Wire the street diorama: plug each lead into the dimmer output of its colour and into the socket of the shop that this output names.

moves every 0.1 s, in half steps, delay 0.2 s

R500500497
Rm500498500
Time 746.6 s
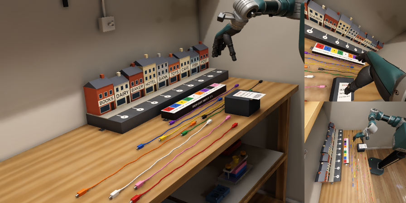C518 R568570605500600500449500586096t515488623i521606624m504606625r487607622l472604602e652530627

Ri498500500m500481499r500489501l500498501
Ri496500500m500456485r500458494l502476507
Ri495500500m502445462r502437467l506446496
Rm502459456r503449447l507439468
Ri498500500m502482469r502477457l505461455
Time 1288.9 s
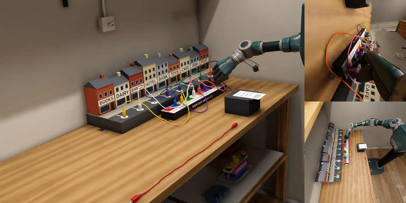C518 R570617680439569539446500416000t512538624i522557626m507545563r490543556l478542550e672566633

Ri499491497m500500501l500500501
Rt504511497i501493498
hold
hold
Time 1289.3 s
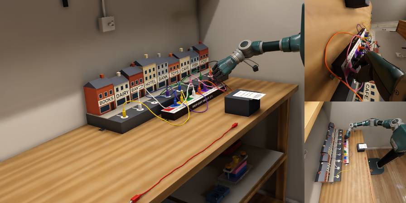C518 R570617680439569539446500416001t516535625i516557626m507545563r490543556l478542551e672566633

R501488496496506499500t501510497i502491497r500500501
R502480494491514499500t501513496i502488496e514482505
R504478495486522499500t500513496e519482504
R504484495483530500500r500500499
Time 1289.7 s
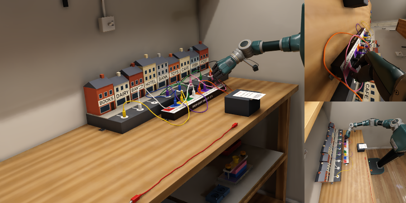C518 R570616680441570539444498417001t517536625i516558626m507545563r490543556l478542551e672566633

R505490494481534499500m500500499
R505492494480534498500
R505492494478534499500
R502492494480534500500
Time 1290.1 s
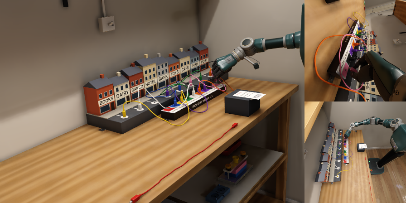C518 R571614680450576542427490432001t516536625i516558626m507545563r490543556l478542551e677562634

R502494494481534499500
R504494495480534498500
R504494495478536499500
R505494494478536499500t500513496i502487495l500500499
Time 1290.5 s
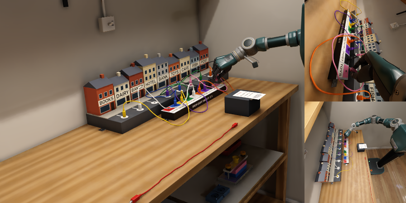C518 R572613679461582541413482454001t516536625i516558626m507545562r490543556l478542551e681559634

R505496494480534498500
R504496495480534498500e500472507
R504498495478536499500
R505496496478536499500
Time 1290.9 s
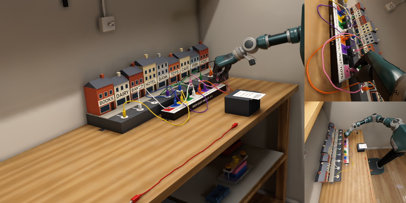C518 R573612679471588537405478479001t514536625i516558626m507545562r490543556l478542551e682554635

R504500495478536499500
R504500495480536498500
R504500495480534498500
R504500498478534499500
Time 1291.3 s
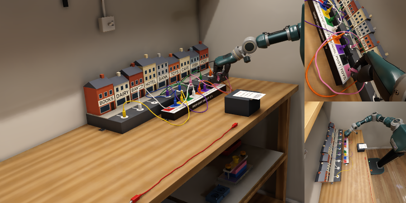C518 R574613678480594529403477508001t514536625i516557626m507545562r490543556l478542550e682551636

R505502496478536499500
R505504496480536498500
R505504496480536498500
R504504498481534499500
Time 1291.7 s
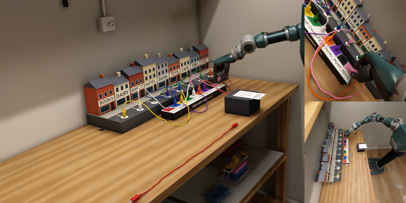C518 R576613678487597519408481535001t514536625i516557626m507545562r490543556l478542550e681552636

R504504498481534499500
R505504496480534498500
R507504497480534498500
R507504497481532499500
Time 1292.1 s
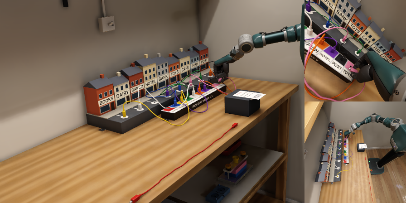C518 R577615678491599507420489558000t514536625i516557626m507545562r490543556l478542550e679554636

R504504498486526499500
R502502497488520499500
hold
R501498498t500513496
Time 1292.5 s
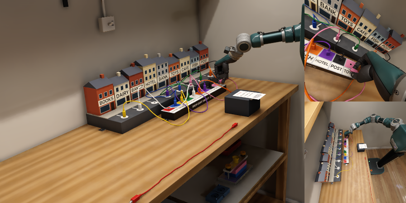C518 R578616677492600496434498575000t514536625i516557626m507545562r490543556l478542550e677555636

hold
hold
hold
R496502492t503513496i502488496
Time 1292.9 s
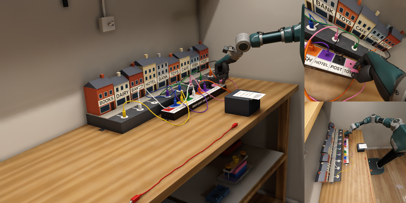C518 R578616677492600494436500577000t512536625i516557626m507545562r490543556l478542550e677555636

R494504488
R492508487
R495508489
R497510493
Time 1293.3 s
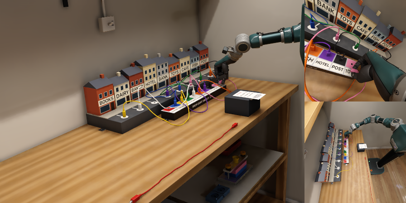C518 R577617676493600495436499577000t512536625i516557626m507545562r490543556l478542550e676556636

R498508496
R500504497
Rt504514495i502487495
Rt505517494i503484494
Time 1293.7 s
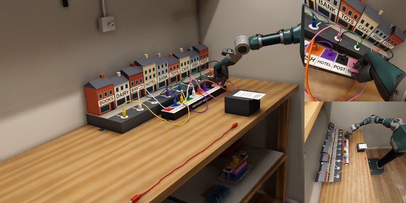C518 R576619675492600494436499577000t512536625i516557626m507545562r490543556l478542550e675557636

Rt505519493i503482493
Rt505521492i503480492
Rt506524491i504478491
Rt506523491
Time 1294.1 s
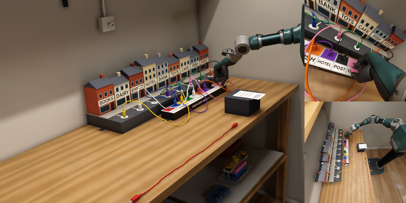C518 R577619675493600494436500577000t512536624i516557626m507545562r490543556l478542550e675557636

Rt505519493i503483493
Rt505516495i502486495
Rt505514496i502488496
Rt505512496i502490496
Rt505511497i502491497
Rt504510497
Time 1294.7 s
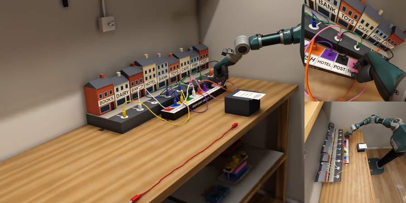C518 R576619675492600494436499577000t512536624i516557626m507545562r490543556l478542550e675557636

Ri501492497m500500501l501500501
Rt503509498i500492498r500500501
Rt502506498i500494498
Rt501502500i501498500l500500499
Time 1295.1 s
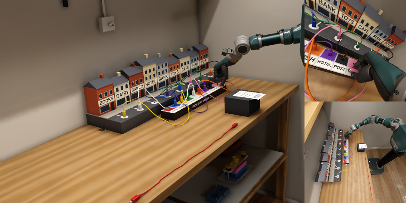C518 R576619675493600494436499577000t513536624i516558626m507545563r490543556l478542551e675557636

Rt500499500i501500500m500500499r500500499
Rt500499500i501501500
Rt500498500i500502500
Rt500497500i500503500
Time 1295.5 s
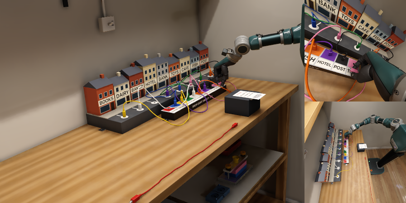C518 R576619675492600494436499577002t513535625i517559626m507545563r490543556l478542550e675557636

Rt500494500i499506500m500500502r500499502l500499501
Rt501493500i498506499m500497504r500497503l501498505
Rt502494500m500500505r500498506l500499504
Ri498504499m500498505r500499504l501499506
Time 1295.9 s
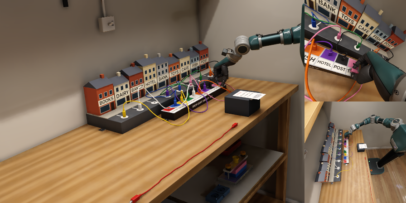C518 R576619675492600494436499577006t513532624i516562626m507545563r490542557l478541551e675557636

Rt501500500m499500507r500500503
Rt500502500i499502500r500500502l501499504
Rt500502500m500501504r500500502
Ri499500501r500500502
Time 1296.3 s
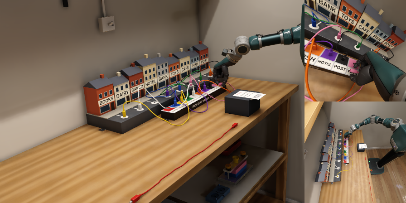C518 R576619675493600494436499577011t515528624i515566624m506543571r490540562l479540557e675557636

Ri499499501m500501502r500500502l500500501
Rr500500502
Ri499499500
Ri499498500
R501498498495498504500
R503494500489496509500
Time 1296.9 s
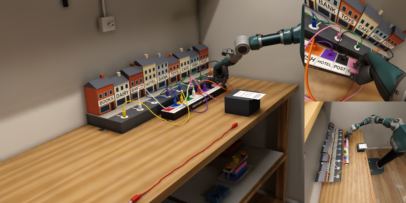C518 R576619675492600495436499577010t515530624i515565626m506544574r490540565l479539559e675557636

R504494501482494514500
R506494502479492519500i500499500e513492499
R505496504476492522500
R505496504475492524500
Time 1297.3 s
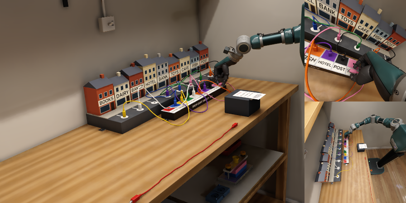C518 R577618675487598487434501575009t515530624i515564626m506544574r490540565l479539559e677556636

R505500504474490523500
R504498505474490523500
R502498504474492523500
R503500502475492524500
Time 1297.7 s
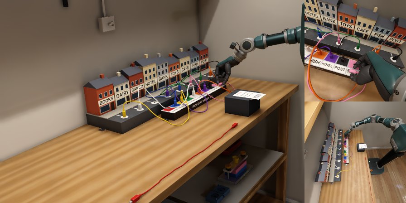C518 R577618676473591469429503570009t515530624i515563626m506544574r490540565l479539559e679557635

R505500504475490524500
R505500504475490524500
R503500502476490522500
R503500502478492521500
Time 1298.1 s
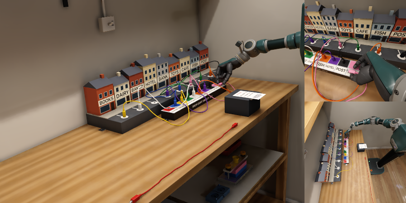C518 R578618677461578451424503565009t515530624i515563626m506544574r490540565l479539559e677563633

R502500501481492516500
R503500500486494512500
hold
R501498496498500503500
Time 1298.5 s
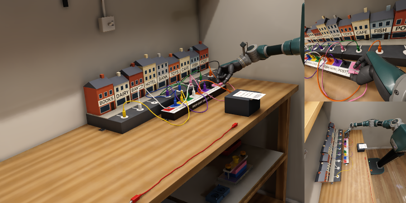C518 R578618677454563437420501560009t515530624i515563626m506544574r490540565l479539559e670569632

hold
hold
hold
R501502496
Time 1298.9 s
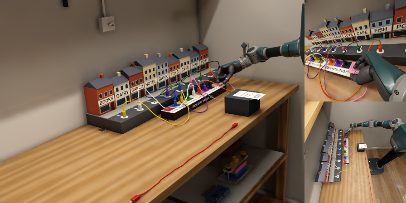C518 R578618677453559435419500559009t515530624i515563626m506544574r490540565l479539559e668570631

R501506496
R502510494503500500500
R500508493
hold
R501502496
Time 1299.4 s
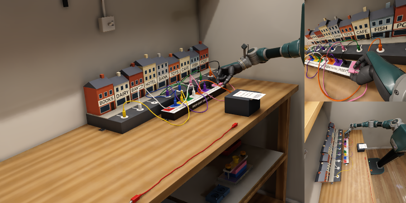C518 R578620677453560435419500559009t515530624i515563626m506544574r490540565l479539559e668571631

Ri500501499
hold
hold
hold
Rt500503500i499500501
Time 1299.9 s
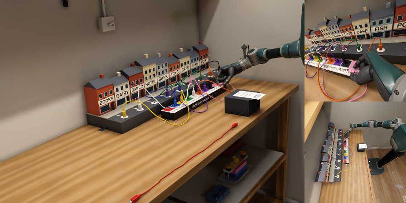C518 R578620677453560435419500559009t515530624i516564625m506544574r490540565l479539559e668571631

Rt500505500i500498501
Rt500505500i500497501
Rt500500499i500495500
Rt500499500i500493500
Ri500492499
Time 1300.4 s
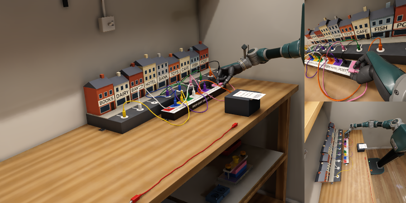C518 R578620677453560435419500559007t515531625i516563626m506544574r490540565l479539559e668571631

Ri501492499
Ri501492499
Rt500504499i500497499
Rt501509498i501493498m500500498r500500499l500500499
